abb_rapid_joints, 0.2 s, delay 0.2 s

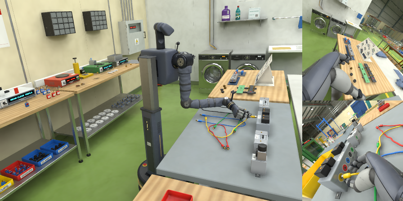R joints -5 0 48 96 -70 -66 160, 211 -681 60, 25 -92 -30, -96 -27 0, 22, tips 15 28 124, 24 65 125, 7 65 125, -9 40 66, -21 39 60. L joints 47 25 -43 140 18 -90 114, 480 4 386, 38 -81 -45, -91 -42 -2, 96, tips 15 12 123, 21 -106 124, 4 -106 125, -13 -107 122, -28 -104 102. Torso joints 791. Base. Camera -1370 -1366 778, 64 69 -33, 71 -70 -8
T_ROB_R: MoveAbsJ [-5.0,-0.2,48.2,96.0,-70.0,-66.4,160.0], vmax, fine, tool0;
T_ROB_R: g_MoveTo 22.2;
T_ROB_R: Set_thumb [14.9,28.0,124.4];
T_ROB_R: Set_index [23.5,65.3,125.2];
T_ROB_R: Set_middle [6.6,65.2,125.5];
T_ROB_R: Set_ring [-9.4,39.9,65.7];
T_ROB_R: Set_little [-20.9,39.4,59.5];
T_ROB_L: MoveAbsJ [47.0,24.6,-42.5,139.6,17.9,-89.8,114.3], vmax, fine, tool0;
T_ROB_L: g_MoveTo 96.0;
T_ROB_L: Set_thumb [15.0,12.0,123.1];
T_ROB_L: Set_index [21.1,-105.7,124.2];
T_ROB_L: Set_middle [4.0,-106.2,125.3];
T_ROB_L: Set_ring [-12.6,-106.9,121.5];
T_ROB_L: Set_little [-28.1,-104.4,102.2];
Set_torso [791.2];
Set_base [0.0,0.0,0.0];

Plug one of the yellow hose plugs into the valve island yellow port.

T_ROB_R: MoveAbsJ [-4.9,-0.2,48.2,94.5,-70.4,-65.9,161.3], vmax, fine, tool0;
T_ROB_R: g_MoveTo 22.3;
T_ROB_R: Set_thumb [15.0,29.1,124.4];
T_ROB_R: Set_index [23.2,65.4,125.2];
T_ROB_R: Set_middle [6.6,65.1,125.5];
T_ROB_R: Set_ring [-9.5,39.8,65.6];
T_ROB_R: Set_little [-21.1,39.6,59.4];
